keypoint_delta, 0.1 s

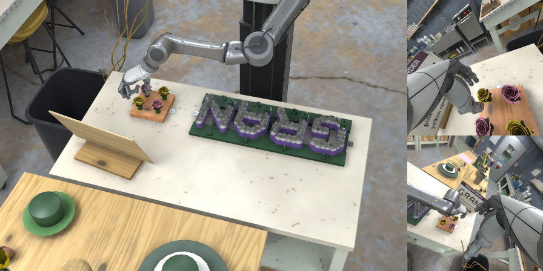R -253 992 1586, 0 100 0, -39 0 -92, 104, tips 9 -10 133, 25 112 135, 7 113 135, -11 113 131. L -320 1352 1378, 0 100 0, 99 1 13, 53, tips 13 -16 134, 26 -85 136, 7 -86 135, -11 -43 71. Base. Camera 1460, -4 76 65, 100 5 0

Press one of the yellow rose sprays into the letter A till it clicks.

R500500500500500500500500500 L499514500505500502496501499t500500500i500500500r500500499 B500500500
